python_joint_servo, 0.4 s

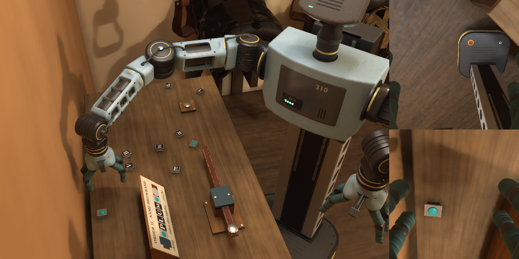R joints 97 47 -110 57 -78 80 40, 577 -410 90, -1 0 -100, -84 54 1, 83, tips 19 -50 131, 19 50 131, -19 50 132, -19 -50 131. L joints 133 64 -112 115 114 -98 139, 400 260 269, 0 0 -100, 0 -100 0, 112, tips 19 66 131, 19 -66 131, -19 -66 131, -19 66 131. Torso joints 718. Base. Camera 1036 299 1071, -56 -44 -70, -60 80 -1
right.servo_j([1.687, 0.827, -1.926, 0.986, -1.353, 1.396, 0.699])
right.gripper.move(0.083)
right.move_thumb(0.019, -0.050, 0.131)
right.move_index(0.019, 0.050, 0.131)
right.move_middle(-0.019, 0.050, 0.132)
right.move_ring(-0.019, -0.050, 0.131)
left.servo_j([2.326, 1.117, -1.957, 2.013, 1.984, -1.710, 2.433])
left.gripper.move(0.112)
left.move_thumb(0.019, 0.066, 0.131)
left.move_index(0.019, -0.066, 0.131)
left.move_middle(-0.019, -0.066, 0.131)
left.move_ring(-0.019, 0.066, 0.131)
torso.move(0.718)
base.move(0.000, 0.000, 0.000)

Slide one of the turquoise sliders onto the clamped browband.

right.servo_j([1.574, 0.600, -1.903, 0.677, -1.307, 1.368, 0.768])
right.gripper.move(0.084)
right.move_middle(-0.019, 0.050, 0.131)
right.move_ring(-0.019, -0.051, 0.131)
left.servo_j([2.327, 1.119, -1.957, 2.015, 1.985, -1.710, 2.434])
